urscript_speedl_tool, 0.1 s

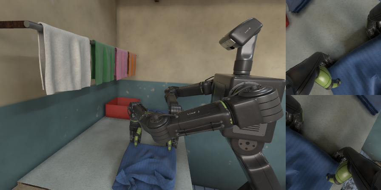R 165 456 721, -8 85 -52, 13 52 84, 50, tips 15 14 124, 21 79 126, 4 79 125, -13 80 122, -27 81 109. L -18 457 753, -7 85 -52, -13 -53 -84, 50, tips 15 -14 124, 20 -79 125, 4 -80 125, -12 -80 121, -28 -82 109. Base. Camera 487, 1 21 98, 100 -4 0

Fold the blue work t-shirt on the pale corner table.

speedl(in_tool([0.000, 0.000, 0.000, 0.00, 0.00, 0.00]), a=5) # right
rq_move(123) # right
set_thumb([0.000, 0.000, 0.000]) # right
set_index([0.000, 0.000, 0.000]) # right
set_middle([0.000, 0.000, 0.000]) # right
set_ring([0.000, 0.000, 0.000]) # right
set_little([0.000, 0.000, 0.000]) # right
speedl(in_tool([-0.003, 0.007, -0.001, 0.00, 0.00, 0.00]), a=5) # left
rq_move(121) # left
set_thumb([0.000, 0.000, 0.000]) # left
set_index([0.000, 0.000, 0.000]) # left
set_middle([0.000, 0.000, 0.000]) # left
set_ring([0.000, 0.000, 0.000]) # left
set_little([0.000, 0.000, 0.000]) # left
set_base([0.000, 0.000, 0.00])
